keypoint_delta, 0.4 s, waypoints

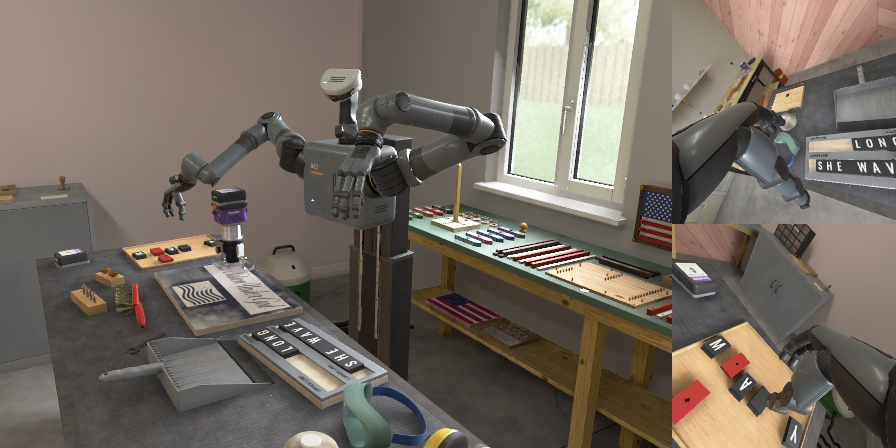R -583 526 2025, -1 100 1, -76 -1 65, 55, tips 17 11 124, 27 82 125, 6 82 125, -13 40 67. L 35 299 1237, 0 100 -1, 38 1 92, 96, tips 17 13 122, 29 -106 123, 6 -107 125, -18 -107 121. Base. Camera 674, 0 27 96, 100 -1 0

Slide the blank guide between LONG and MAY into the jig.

R517593522487501485512500519t500500500i500500500m500500500r500500500 L499500499 B500500500
